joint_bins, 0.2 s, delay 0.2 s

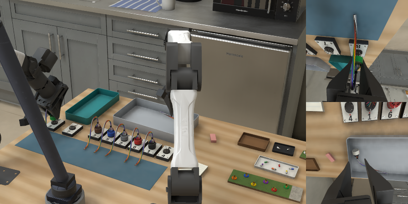R joints 19 41 57 82 96 19, 440 -172 84, 3 -11 -99, -1 99 -11, 38. L joints 11 -12 138 20 88 -5, 353 240 41, 54 -15 -83, 28 96 1, 24. Camera -740 -488 778, 83 28 -47, 33 -95 1

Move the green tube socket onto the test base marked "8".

128 128 128 128 128 128 129 128 128 129 127 127 128 47
